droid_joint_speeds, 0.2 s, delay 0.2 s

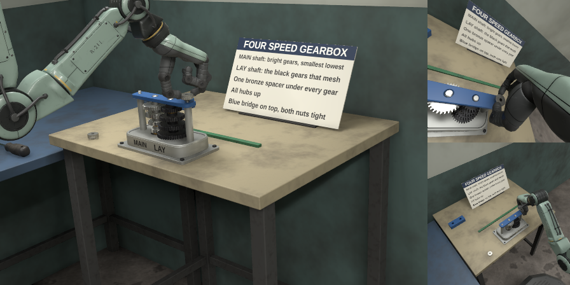R joints 11 -2 129 -6 -90 8, 519 -87 141, 0 0 -100, 93 -36 0, 13, tips 23 34 130, 23 76 131, 8 55 76, -13 52 68. Torso joints 690. Base. Camera -427 -1104 494, 67 67 -32, 69 -72 -6

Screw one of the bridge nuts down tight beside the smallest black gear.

[0.01, -0.01, -0.01, 0.00, 0.02, 0.00, 1.00, -0.003, -0.007, 0.006, -0.006, 0.007, 0.006, 0.000, 0.000, 0.000, 0.000, 0.000, 0.000, 0.000, 0.000, 0.000, 0.00]
